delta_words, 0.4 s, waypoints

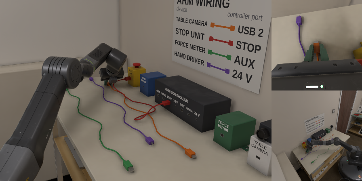R -142 456 1354, -27 70 66, 93 0 38, 17. Base. Camera 473, 0 35 94, 100 0 0

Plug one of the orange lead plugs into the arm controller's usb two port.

R right 13 up 25 near 26 cw 6 close 17 B501500500
